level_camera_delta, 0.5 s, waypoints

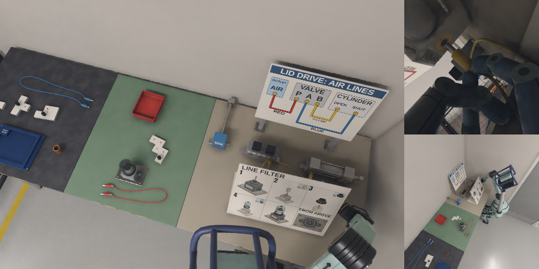R 476 1358 337, -54 38 75, -73 24 -64, 16, tips 0 28 101, 11 3 144, -7 3 143. Base. Camera 1408, 0 92 38, 100 0 0

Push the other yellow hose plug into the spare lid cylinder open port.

R506498516499499500498t500500500i482497490m517498491 B500500500
